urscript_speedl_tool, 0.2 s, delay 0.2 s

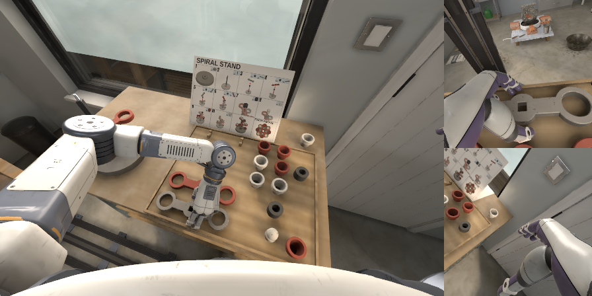R 450 244 179, 0 100 0, 0 0 100, 96, tips 15 -12 123, 21 106 124, 4 106 125, -13 107 122, -28 104 102. L -97 569 186, -42 91 0, 1 0 100, 70, tips 15 -4 124, 24 -90 126, 7 -89 125, -10 -40 66, -21 -39 59. Base. Head 0 52. Camera 593, 0 79 62, 100 0 0

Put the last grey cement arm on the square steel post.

speedl(in_tool([0.000, 0.000, 0.000, 0.00, 0.00, 0.00]), a=5) # right
rq_move(0) # right
set_thumb([0.000, 0.000, 0.000]) # right
set_index([0.000, 0.000, 0.000]) # right
set_middle([0.000, 0.000, 0.000]) # right
set_ring([0.000, 0.000, 0.000]) # right
set_little([0.000, 0.000, 0.000]) # right
speedl(in_tool([0.000, 0.000, 0.000, 0.00, 0.00, 0.00]), a=5) # left
rq_move(82) # left
set_thumb([0.000, -0.025, 0.000]) # left
set_index([0.000, 0.020, 0.000]) # left
set_middle([-0.001, 0.026, 0.001]) # left
set_ring([0.000, 0.000, 0.000]) # left
set_little([0.000, 0.000, 0.000]) # left
set_base([0.000, 0.000, 0.00])
set_head([0.00, 0.00])
